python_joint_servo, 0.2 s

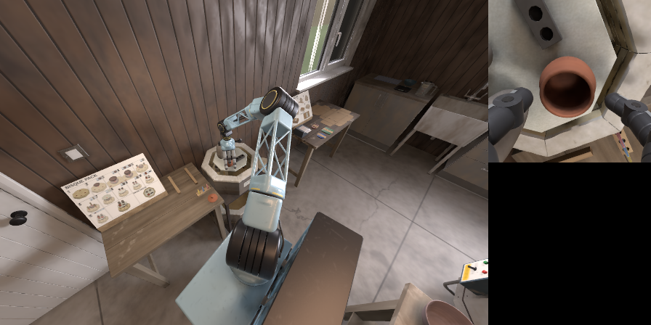R joints 69 62 45 89 127 -51 36, 623 -490 179, 1 -1 -100, -75 67 -1, 83, tips 0 -54 176, 30 124 157, 0 52 178, -30 122 160. Torso joints 679. Base. Head -52 46. Camera -11 139 1031, 42 -55 -72, -79 -61 0
arm.servo_j([1.213, 1.088, 0.777, 1.555, 2.216, -0.884, 0.635])
arm.gripper.move(0.083)
arm.move_thumb(0.000, -0.054, 0.176)
arm.move_index(0.030, 0.124, 0.157)
arm.move_middle(0.000, 0.052, 0.178)
arm.move_ring(-0.030, 0.122, 0.160)
torso.move(0.679)
base.move(0.000, 0.000, 0.000)
head.move(-0.913, 0.803)

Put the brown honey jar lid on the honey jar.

arm.servo_j([1.222, 1.065, 0.794, 1.558, 2.233, -0.906, 0.625])
arm.move_middle(0.000, 0.051, 0.178)
arm.move_ring(-0.030, 0.125, 0.157)
